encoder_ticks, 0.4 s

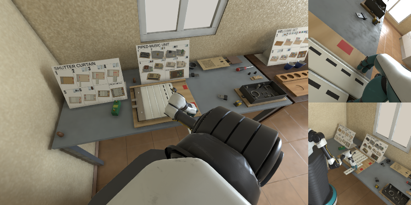R joints -16 32 95 1 -100 123, 217 -509 808, -3 1 -100, -51 -86 0, 74, tips 15 2 125, 24 91 125, 7 91 126, -10 41 62, -22 41 55. Torso joints 449. Base. Head -42 54. Camera 44 -54 1542, 44 -39 -81, -67 -74 0
1869,2407,3124,2057,908,3446,74,15,2,125,24,91,125,7,91,126,-10,41,62,-22,41,55,449,0,0,2048,1571,2663

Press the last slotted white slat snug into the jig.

1781,2439,3238,2043,904,3468,72,15,3,125,24,91,125,7,91,126,-10,41,65,-21,39,60,449,0,0,2048,1571,2663
